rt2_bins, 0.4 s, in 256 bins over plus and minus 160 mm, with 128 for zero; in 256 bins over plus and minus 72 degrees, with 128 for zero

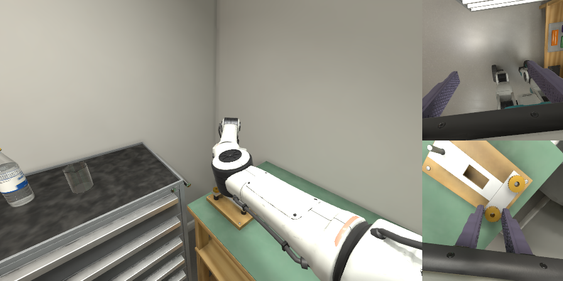R 567 -510 74, 0 0 -100, 89 47 0, 34. L 409 163 319, 0 0 -100, 0 -100 0, 128. Base. Head -40 25. Camera 141 -59 561, 70 -58 -42, -64 -77 0

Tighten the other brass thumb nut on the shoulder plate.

0 128 128 128 128 128 128 255 128 128 128 128 128 128 0 128 128 128 128 128
